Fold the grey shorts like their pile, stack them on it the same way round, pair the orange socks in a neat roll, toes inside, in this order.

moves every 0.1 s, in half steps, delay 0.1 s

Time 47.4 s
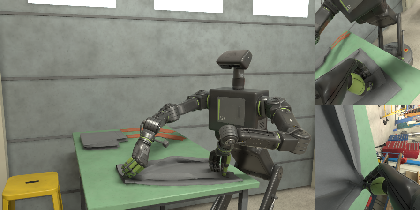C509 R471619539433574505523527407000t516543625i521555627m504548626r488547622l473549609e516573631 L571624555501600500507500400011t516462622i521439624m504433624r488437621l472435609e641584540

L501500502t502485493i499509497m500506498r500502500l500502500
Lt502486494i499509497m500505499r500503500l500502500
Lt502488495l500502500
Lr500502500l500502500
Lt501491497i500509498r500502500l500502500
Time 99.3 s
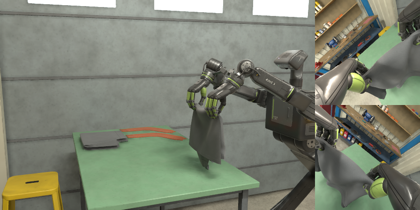C509 R548558595500600493409497459006t516542622i520564625m503562625r487558622l472559609e595538677 L561558551497600505599502514003t517457621i521437625m504439625r487443622l472442609e650548531

R513468506 L514468508498500501500l500501500
R509480506 L510482505
R505492504
L501496502
hold
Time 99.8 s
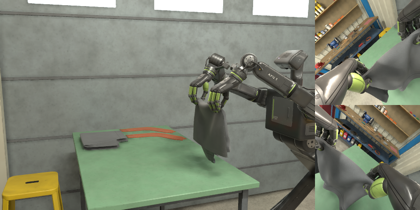C509 R550554595500600493409497459006t516542622i520564625m503562625r487558622l472559609e595536677 L563554551496600504599503514003t517457621i521437625m504439625r487443622l472443609e650546531

hold
hold
hold
L503496505
hold
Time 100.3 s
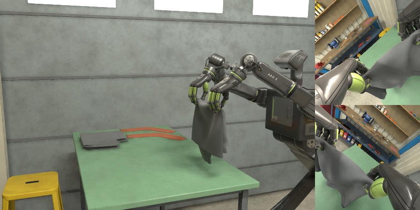C509 R550554595500600493409497459006t516542622i520564625m503562625r487558622l472559609e595536677 L563554551496600504599503514003t517457621i521437625m504439625r487443622l472443609e650546531

hold
hold
hold
R502496503
hold
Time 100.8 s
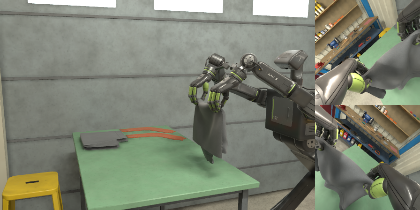C509 R550554595500600493409497459006t516542622i520564625m503562625r487558622l472559609e595536677 L563554551496600504599503514003t517457621i521437625m504439625r487443622l472443609e650546531

hold
hold
hold
hold
hold
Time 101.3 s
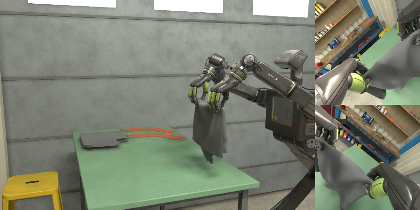C509 R550554595500600493409497459006t516542622i520564625m503562625r487558622l472559609e595536677 L563554551496600504599503514003t517457621i521437625m504439625r487443622l472443609e650546531

hold
hold
hold
hold
hold
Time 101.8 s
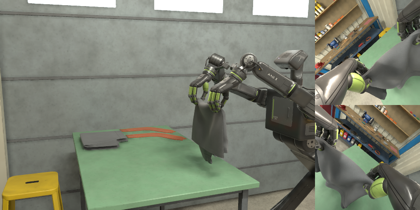C509 R550554595500600493409497459006t516542622i520564625m503562625r487558622l472559609e595536677 L563554551496600504599503514003t517457621i521437625m504439625r487443622l472443609e650546531

hold
hold
hold
hold
hold
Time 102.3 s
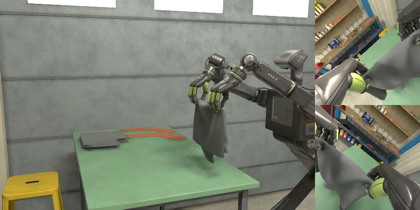C509 R550554595500600493409497459006t517542622i520564625m503562625r487558622l472559609e595536677 L563554551496600504599503514003t517457621i521437625m504439625r487443622l472443609e650546531

hold
hold
hold
hold
R510498520 L509496518
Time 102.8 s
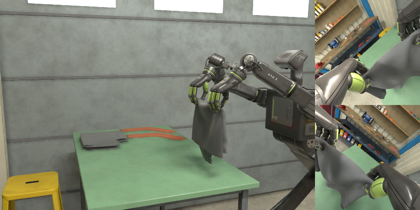C509 R550554595500600493409497459006t517542622i520564625m503562625r487558622l472559609e595536677 L563554551496600504599503514003t517457621i521437625m504439625r487443622l472443609e650546531

R516498537 L516496537
R519496550499500498500 L521496550
R521496557e491500555 L523496556502498499500e498492501
R524498563501500497500e493500561 L523498561
R527496563e494506562 L525498564501500497500
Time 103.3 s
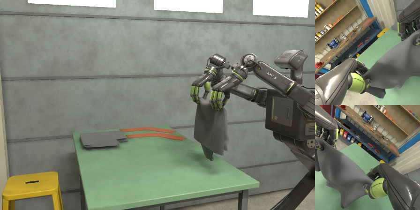C509 R555554608501600493409498459006t517542622i520564625m503562625r487558622l472559609e592536691 L567554564497600505599503515003t517457621i521437625m504439625r487443622l472443609e651545531

R529498567501498497500e495508564 L528498569501500497500
R528498572 L531496573502500496500
R530498575501498497500 L530496575
R531498577501500494500 L531496577501500497500
R531498577 L532498579501500497500
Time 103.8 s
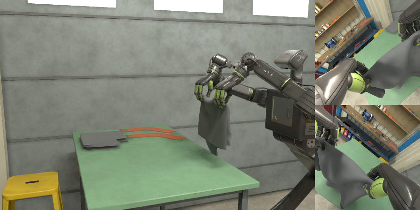C509 R562554627503600494409500459006t517542622i520564625m503562625r487558622l472559609e592539710 L575554583499600506599500515003t517457621i521437625m504439625r487443622l472443609e647542535

R532498579501498497500 L532498579502498496500
R532498579501498497500 L532496579
R531498577502500496500e520508567 L533496576501500497500t503474486
R531498573502500496500e523508564 L532498574
R530498568501498497500e525510560 L530498571502500496500e480478536
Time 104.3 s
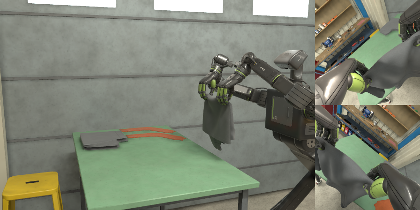C509 R570555648505600494409502458006t517542622i520564625m503562625r487558622l472559609e597542729 L583554604502600506599497516003t517457621i521437625m504439625r487443622l472443609e640538543

R529498567501498497500 L530498568m500510496
R527496563501500497500 L529498562
R526496557502500496500 L527498559502500499500e486478534
R524498551r500499499 L524496554e496466531
R521498546 L521496546502500499500e497470530
